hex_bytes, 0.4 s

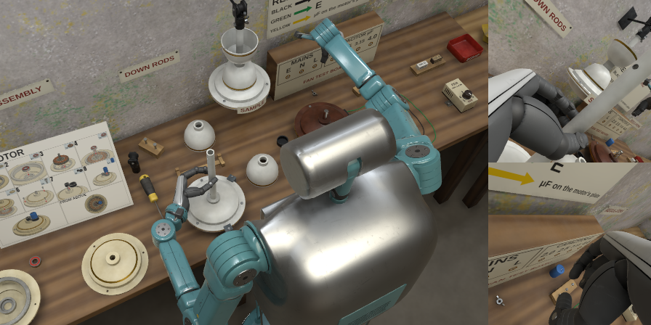R 293 1358 1274, 0 100 0, 56 0 83, 13, tips 17 27 106, 17 67 108, 6 44 74. L -82 1398 838, 88 3 47, 47 1 -88, 16, tips 15 -31 124, 21 -62 125, 4 -62 126. Base. Camera 2452, 1 84 53, 100 -1 0

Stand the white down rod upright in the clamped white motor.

800800800800800800DE2800800800800800800800800800800800800800800800C4F7FE86A8118027B28117FD7C1810800800800
